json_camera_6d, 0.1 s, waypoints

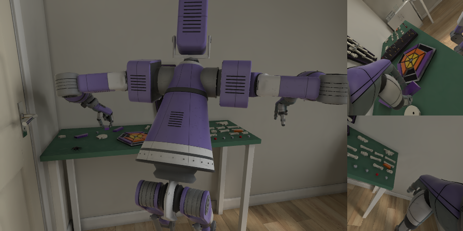R 533 25 1162, -1 97 25, 11 -25 96, 72, tips 15 -12 123, 15 106 124, 6 44 74, -10 40 66. L -382 60 1304, -6 91 40, -95 8 -31, 9, tips 16 -31 124, 16 -65 125, 7 -45 62, -10 -43 56. Base. Camera 469, 1 -97 -25
{"right": {"position": [0.533, 0.025, 1.162], "rotation": [-0.994, -0.036, 0.106, 0.112, -0.247, 0.963], "gripper": 0.072, "thumb": [0.015, -0.012, 0.123], "index": [0.015, 0.106, 0.124], "middle": [0.006, 0.044, 0.074], "ring": [-0.010, 0.040, 0.066]}, "left": {"position": [-0.382, 0.060, 1.304], "rotation": [0.310, 0.396, -0.864, -0.949, 0.076, -0.306], "gripper": 0.009, "thumb": [0.016, -0.031, 0.124], "index": [0.016, -0.065, 0.125], "middle": [0.007, -0.045, 0.062], "ring": [-0.010, -0.043, 0.056]}, "base": [0.000, 0.000, 0.000]}

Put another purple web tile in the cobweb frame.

{"right": {"position": [0.533, 0.025, 1.163], "rotation": [-0.994, -0.037, 0.106, 0.112, -0.248, 0.962], "gripper": 0.071, "thumb": [0.015, -0.012, 0.123], "index": [0.016, 0.106, 0.124], "middle": [0.006, 0.043, 0.075], "ring": [-0.010, 0.040, 0.066]}, "left": {"position": [-0.352, 0.057, 1.314], "rotation": [-0.045, 0.407, -0.913, -0.999, -0.014, 0.043], "gripper": 0.000, "thumb": [0.017, -0.044, 0.120], "index": [0.017, -0.052, 0.122], "middle": [0.007, -0.045, 0.063], "ring": [-0.010, -0.043, 0.056]}, "base": [0.000, 0.000, 0.000]}
